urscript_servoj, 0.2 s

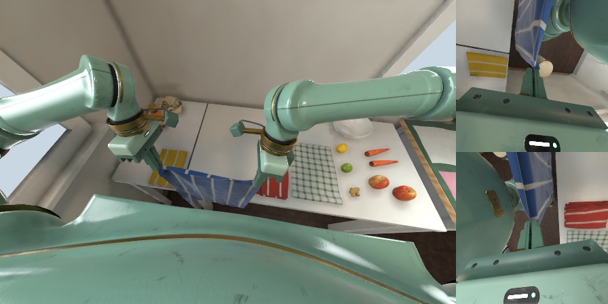R joints 90 27 -98 127 128 -90 34, 237 -51 364, -31 9 -95, 95 1 -31, 2. L joints 55 61 -56 141 141 -127 32, 237 222 379, -25 -10 -96, -97 1 25, 2. Torso joints 480. Base. Head 8 60. Camera 93 9 746, 50 7 -87, 14 -99 0
servoj([1.5782, 0.4712, -1.7052, 2.2162, 2.2283, -1.5791, 0.5973]) # right
rq_move(250) # right
servoj([0.9622, 1.0697, -0.9699, 2.4590, 2.4582, -2.2178, 0.5548]) # left
rq_move(251) # left
set_torso([0.480])
set_base([0.000, 0.000, 0.0000])
set_head([0.1401, 1.0461])

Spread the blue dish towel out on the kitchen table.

servoj([1.5806, 0.4764, -1.7078, 2.1715, 2.1955, -1.5974, 0.5615]) # right
rq_move(255) # right
servoj([0.9553, 1.0433, -0.9603, 2.3979, 2.4102, -2.2284, 0.5081]) # left
rq_move(255) # left
set_base([0.000, 0.000, -0.0001])
